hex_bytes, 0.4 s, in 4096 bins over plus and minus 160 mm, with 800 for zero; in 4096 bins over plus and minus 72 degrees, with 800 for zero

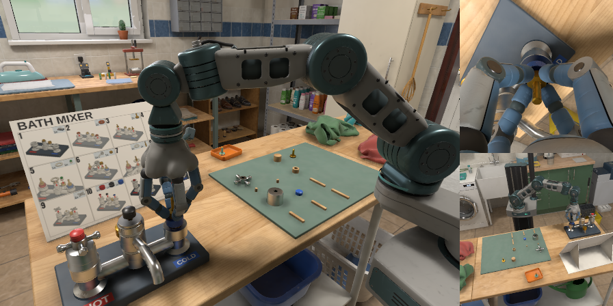R -113 350 486, 1 100 0, 46 0 -89, 17, tips 0 -17 157, 18 0 157, 0 19 157, -18 0 157. Base. Camera 478, 1 41 91, 100 -2 0

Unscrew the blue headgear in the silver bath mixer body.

8058017F68017F8437FCD800800800800800800800800800800800800800800800
